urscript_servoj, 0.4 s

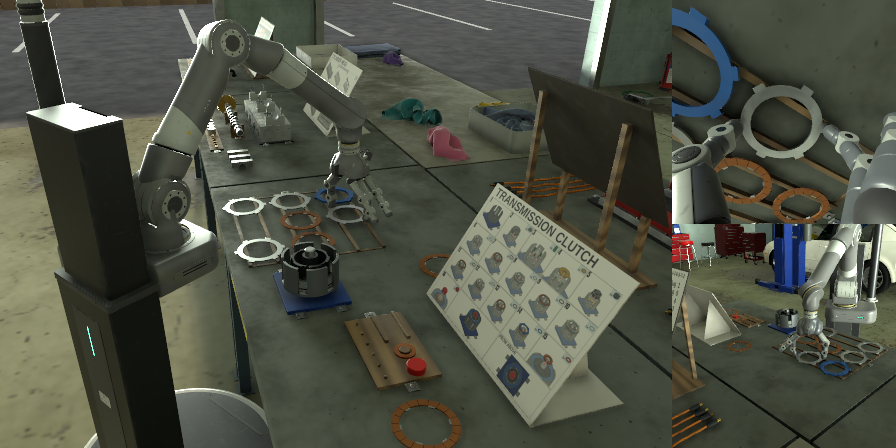R joints -2 31 -21 100 -3 60 53, 594 -142 882, 0 -1 -100, -7 -100 1, 110, tips 0 -68 176, 30 124 157, 0 66 178, -30 124 157. Torso joints 672. Base. Camera -611 -1086 1601, 69 57 -45, 64 -77 0
servoj([-0.0357, 0.5349, -0.3751, 1.7478, -0.0553, 1.0549, 0.9227])
rq_move(70)
set_thumb([0.000, -0.068, 0.176])
set_index([0.030, 0.124, 0.157])
set_middle([0.000, 0.066, 0.178])
set_ring([-0.030, 0.124, 0.157])
set_torso([0.672])
set_base([0.000, 0.000, 0.0000])

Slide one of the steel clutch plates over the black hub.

servoj([-0.0389, 0.5266, -0.3784, 1.7522, -0.0615, 1.0575, 0.9245])
rq_move(114)
set_thumb([0.000, -0.058, 0.176])
set_index([0.030, 0.112, 0.167])
set_middle([0.000, 0.050, 0.178])
set_ring([-0.030, 0.113, 0.166])
